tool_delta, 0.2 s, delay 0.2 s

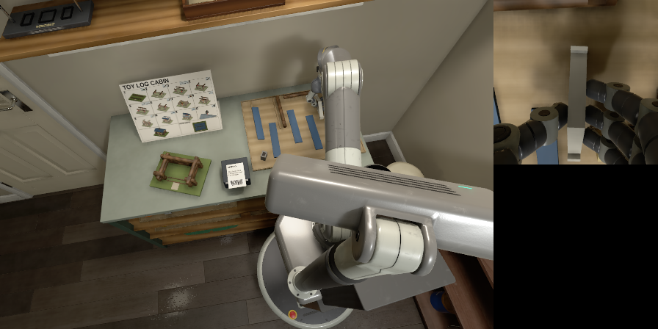R 282 1063 858, 2 100 0, 100 -2 9, 12, tips 0 -18 175, 30 17 178, 0 17 178, -30 18 178. Base. Camera 1137, -7 89 45, 100 7 0

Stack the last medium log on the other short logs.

R500500508499500500488t500514494i500492497m500493497r500491497 B500500500
